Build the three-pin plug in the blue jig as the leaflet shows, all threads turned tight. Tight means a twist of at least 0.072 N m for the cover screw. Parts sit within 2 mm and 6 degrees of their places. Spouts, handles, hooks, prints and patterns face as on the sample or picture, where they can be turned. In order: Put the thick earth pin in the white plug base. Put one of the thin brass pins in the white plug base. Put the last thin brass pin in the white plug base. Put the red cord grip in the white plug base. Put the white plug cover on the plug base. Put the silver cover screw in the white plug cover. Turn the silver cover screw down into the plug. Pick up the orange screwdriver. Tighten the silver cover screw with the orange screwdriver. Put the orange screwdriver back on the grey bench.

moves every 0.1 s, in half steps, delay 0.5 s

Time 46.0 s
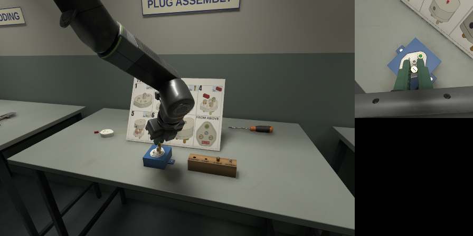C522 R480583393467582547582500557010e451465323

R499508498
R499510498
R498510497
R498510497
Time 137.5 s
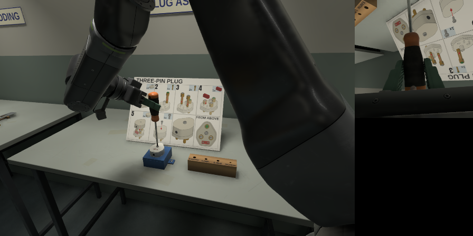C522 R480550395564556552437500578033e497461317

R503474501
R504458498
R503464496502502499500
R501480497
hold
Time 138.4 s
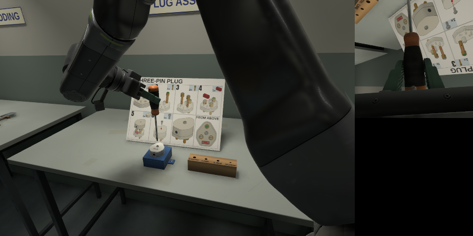C522 R480543395565557551439499579033e499459316

R515488499498502501500
R541488497493508504500
R572494497486514507500
R602504498480520510500
R620514498477524512500
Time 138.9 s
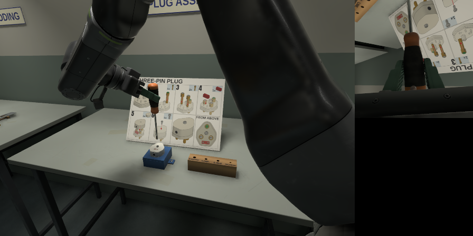C522 R480542395565557551439499579033e499459316

R627520499476526514500
R626522502478526518500
R626524507478526520500
R624528512478526522500
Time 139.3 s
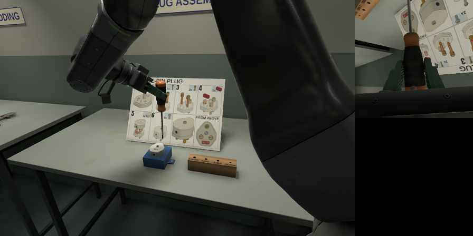C522 R489541395566561543444502583033e505456316

R622532517479526526500
R619534524482526527500
R617538529483526529500
R615542534485526532500
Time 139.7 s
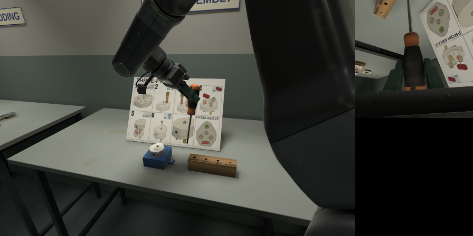C522 R516545396564574519459513591033e518451320

R612546541490526534500
R608548547494526537500
R603552554496526538500
R596554562499526538500
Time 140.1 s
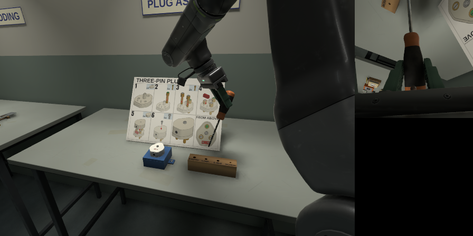C522 R543552400550587494475521594033e531452329

R585558567504526540500
R576562576511526539500
R562566585515528539500
R547568590520528539500
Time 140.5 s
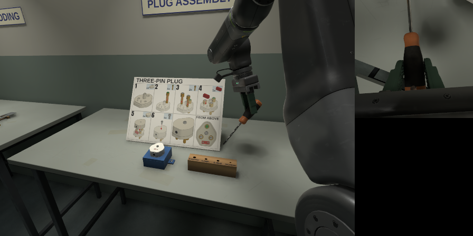C522 R570564411518596477490525596033e551462349

R534568595524528539500
R523568591527528536500
R514562569524522526500
R505552542520516517500
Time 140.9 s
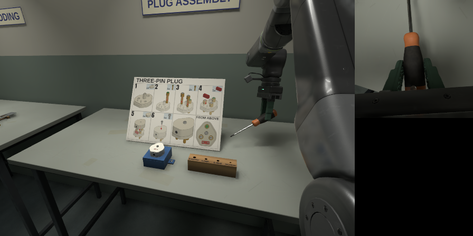C522 R587576425488597479501521598033e566474361

R499536521512510510500
R496522504504504504521
R496508500
hold
